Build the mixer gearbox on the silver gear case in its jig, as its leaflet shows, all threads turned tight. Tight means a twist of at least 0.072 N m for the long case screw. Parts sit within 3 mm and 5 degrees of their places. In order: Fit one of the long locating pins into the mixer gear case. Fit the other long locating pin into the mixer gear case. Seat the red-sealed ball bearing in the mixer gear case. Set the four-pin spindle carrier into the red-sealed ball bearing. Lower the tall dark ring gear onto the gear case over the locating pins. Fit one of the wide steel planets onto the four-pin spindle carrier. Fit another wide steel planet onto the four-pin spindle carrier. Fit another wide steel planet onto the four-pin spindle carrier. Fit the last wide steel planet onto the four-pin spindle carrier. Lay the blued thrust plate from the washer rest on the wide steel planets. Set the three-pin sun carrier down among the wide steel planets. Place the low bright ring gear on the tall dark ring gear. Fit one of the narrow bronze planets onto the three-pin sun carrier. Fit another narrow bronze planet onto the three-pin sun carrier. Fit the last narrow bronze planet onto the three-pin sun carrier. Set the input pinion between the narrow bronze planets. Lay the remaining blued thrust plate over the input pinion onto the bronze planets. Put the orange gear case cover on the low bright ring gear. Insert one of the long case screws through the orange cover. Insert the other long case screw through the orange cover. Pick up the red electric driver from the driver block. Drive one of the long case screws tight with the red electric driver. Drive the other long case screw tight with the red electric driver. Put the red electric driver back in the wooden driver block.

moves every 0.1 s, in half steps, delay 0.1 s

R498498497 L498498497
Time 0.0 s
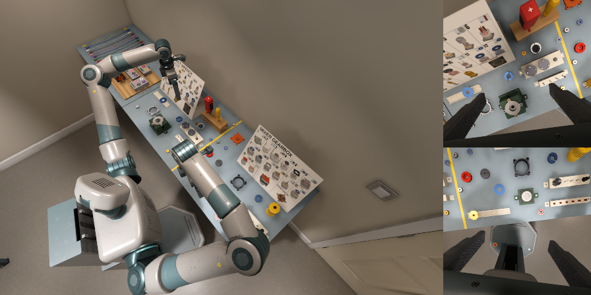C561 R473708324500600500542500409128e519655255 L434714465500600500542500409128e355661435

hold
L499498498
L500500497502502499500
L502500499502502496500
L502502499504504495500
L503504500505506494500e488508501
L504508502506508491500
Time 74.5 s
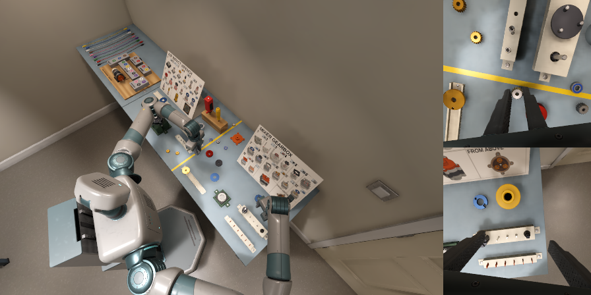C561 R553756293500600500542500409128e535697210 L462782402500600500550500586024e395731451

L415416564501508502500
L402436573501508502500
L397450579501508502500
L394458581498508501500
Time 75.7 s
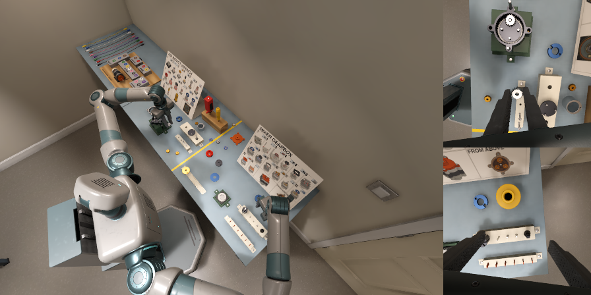C561 R553755293500600500542500409128e535697210 L416756439500600500562500579024e333708441

L399484575501508502500
L418508561
L440532543503504500500
L466552525
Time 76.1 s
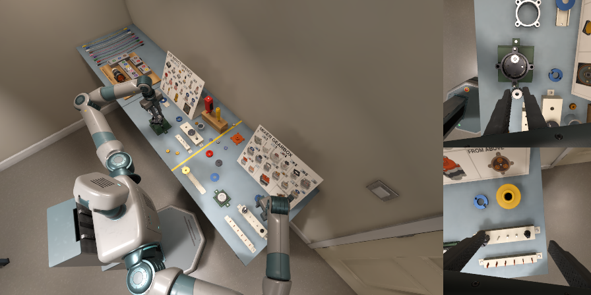C561 R553755293500600500542500409128e535697210 L399755452500600499565501576024e317704431

L483558510502502499500
L494544502
L496524498
L498508497500500500500
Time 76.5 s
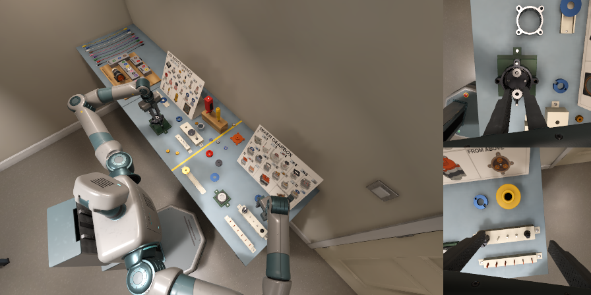C561 R553756293500600500542500409128e535697210 L396763455500600500566500575024e315703429

hold
hold
hold
L500500497
L500504497
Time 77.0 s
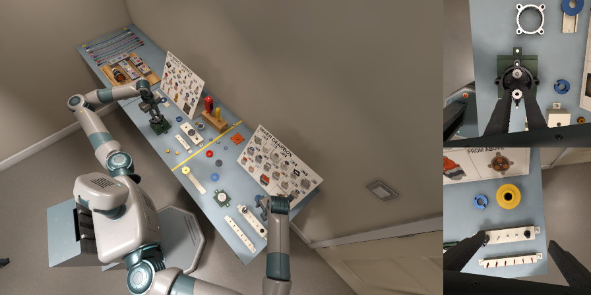C561 R553756293500600500542500409128e535697210 L396764455500600500566500575024e315703429

L500512497
L499518496
L499518496
L499514496
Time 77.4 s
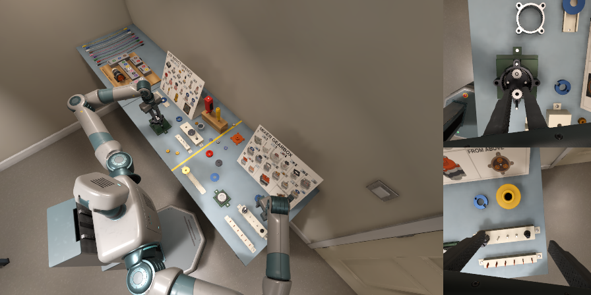C561 R553755293500600500542500409128e535697210 L396766454500600500566500575024e315703429

L500508497
hold
hold
hold
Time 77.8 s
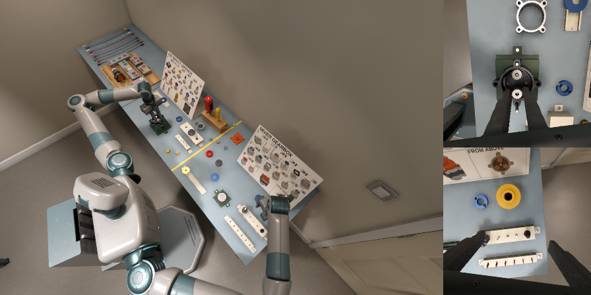C561 R553755293500600500542500409128e535697210 L396768454500600500566500575024e315703429

L499498498500502500510
L499498498500502500506
hold
hold
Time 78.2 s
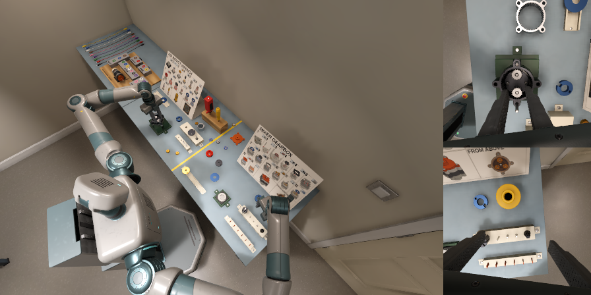C561 R553755293500600500542500409128e535697210 L396768454500600500566500575029e315703429

L498484497
L498462497e506510505
L506438495e510510510
L517424493
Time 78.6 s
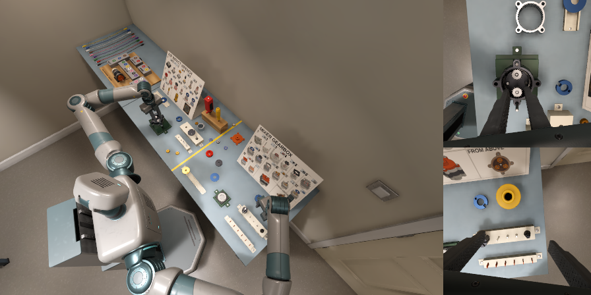C561 R553756293500600500542500409128e535697210 L396766454500600500567500575030e315703429

L541430485500502500509
L570454474
L599482466500504500500
L618502459500504500500
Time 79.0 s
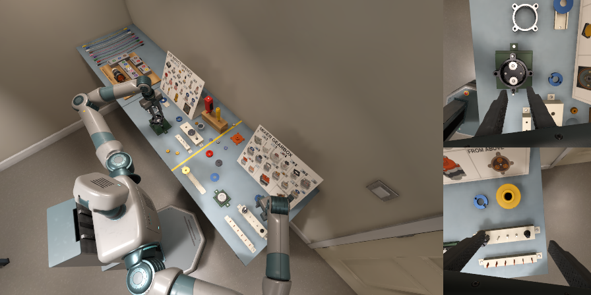C561 R553755293500600500542500409128e535697210 L401756453500600500567500574039e320705433

L631512455500506500500
L634516453500506500500
L634520453500506500500
L634524453502506499500
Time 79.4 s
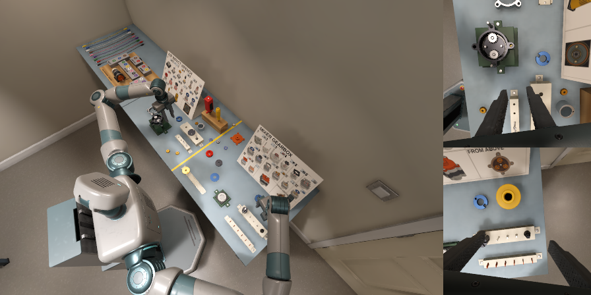C561 R553756293500600500542500409128e535697210 L421757447500600500569500572039e339710444

L632528454502506499500
L632528454502506499500e650538530
L632530454499506498500
L632528454499506498500
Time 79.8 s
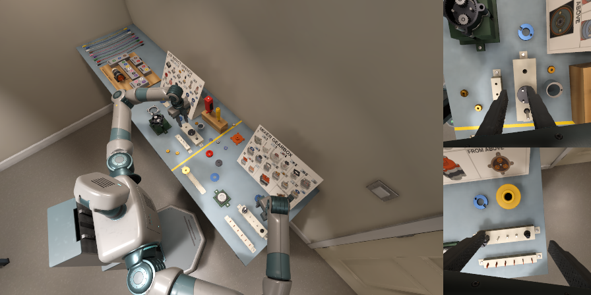C561 R553756293500600500542500409128e535697210 L443762440499600500571500570039e362717452

L632528454500506497500
L632530454502506499500
L632530454502506499500e642514489
L632532454502506499500e636506484
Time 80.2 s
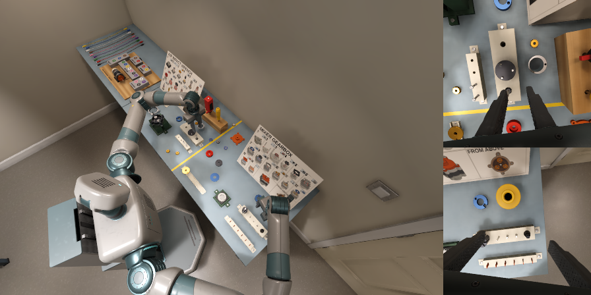C561 R553755293500600500542500409128e535697210 L467767432499600500574501567039e391723453

L626540456e627508478
L614556460500506497500
L594568467
L567572477
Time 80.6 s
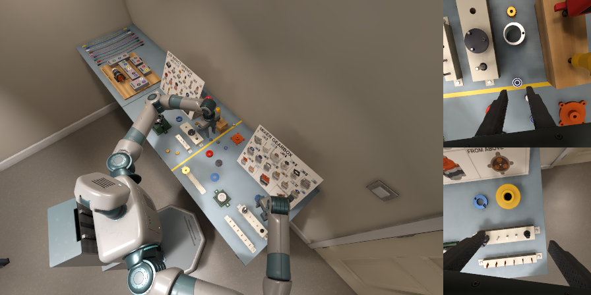C561 R553756293500600500542500409128e535697210 L488775426499600500576501565039e410726449

L539560486
L517536493
hold
hold
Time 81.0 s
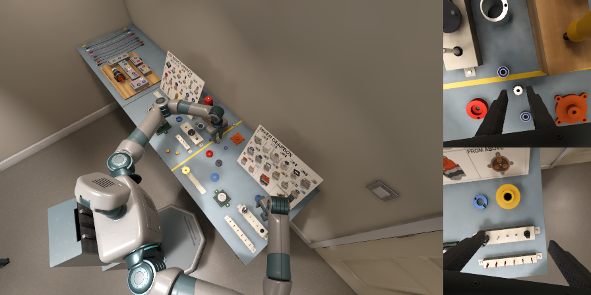C561 R553756293500600500542500409128e535697210 L495784424500600500577500564039e414729448

hold
L499498498
L499500498
L500506500500502500500
L500516500
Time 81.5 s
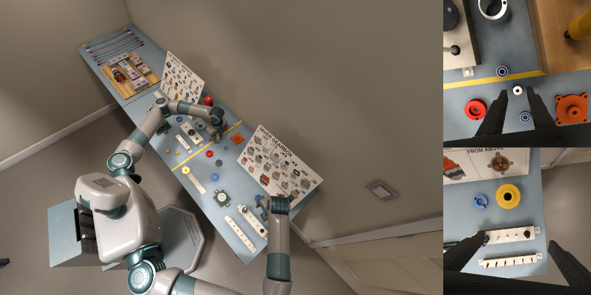C561 R553756293500600500542500409128e535697210 L495784424500600500577500564039e414730448

L500522500
L500524500
hold
hold
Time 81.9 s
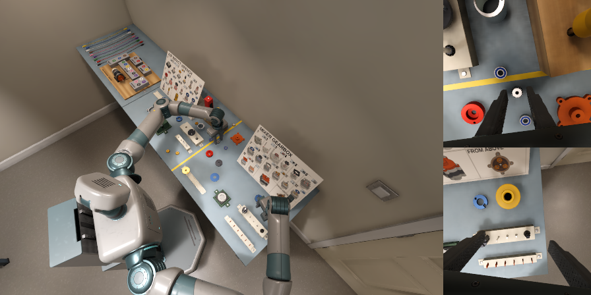C561 R553756293500600500542500409128e535697210 L495788424500600500577500564039e414731447

hold
L497500500
L497500500500500500462
hold
L499498498
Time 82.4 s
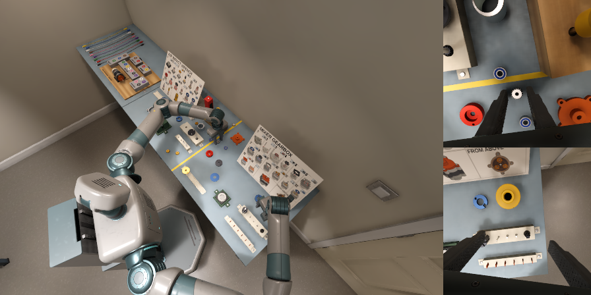C561 R553756293500600500542500409128e535697210 L495788424500600500577500564024e414732447

hold
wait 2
L496474501500502500500
L491448501
L474416509500508500500
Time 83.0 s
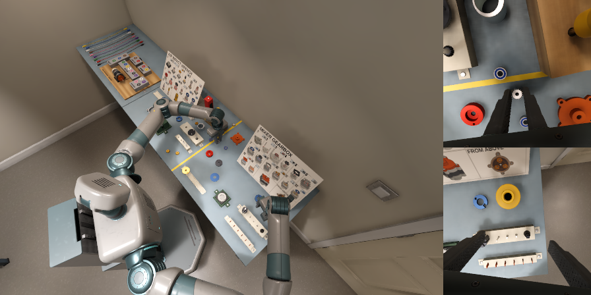C561 R553756293500600500542500409128e535697210 L495787424500600500577500563024e414731447

L454400515500514500500
L429406524500522500500
L407424532500528500500
L389448541501532502500
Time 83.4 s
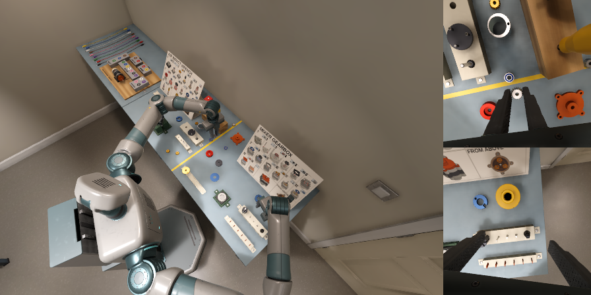C561 R553756293500600500542500409128e535697210 L487773427500600500582500557024e409725450

L377464544501536502500
L369474547500538503500
L367480549498540501500
L367480549498540501500
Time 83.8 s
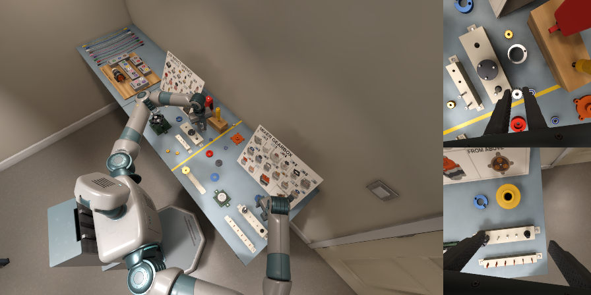C561 R553755293500600500542500409128e535697210 L465767435500600500593500537024e385720453

L369480547500540500500
L369478547501540502500
L369478547501538502500
L369480547501538502500
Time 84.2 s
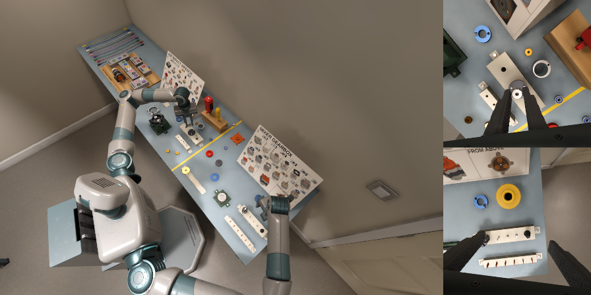C561 R553755293500600500542500409128e535697210 L444764443500600500599500515024e362716451

L369480547500540500500
L367480549500540500500
L366480547498540501500
L366482547501540502500
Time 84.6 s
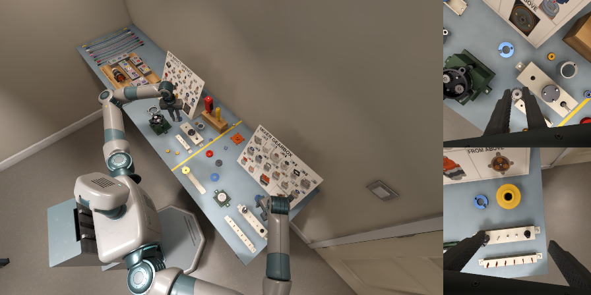C561 R553755293500600500542500409128e535697210 L423761451501600500600499493024e339711444

L371486546501540502500e390476443
L378492543501536502500e403482444
L394500537501532502500
L421516527501524502500
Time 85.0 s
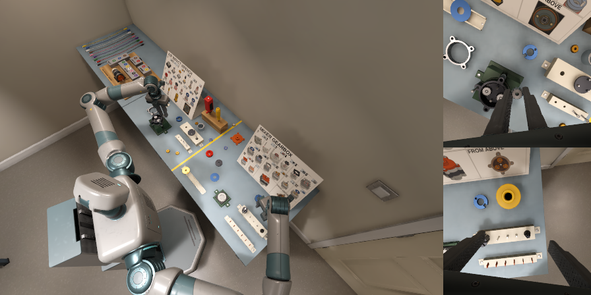C561 R553755293500600500542500409128e535697210 L403760458500600500596500473024e322707435

L447528519501516502500
L471526508
L487514502500504500500
hold
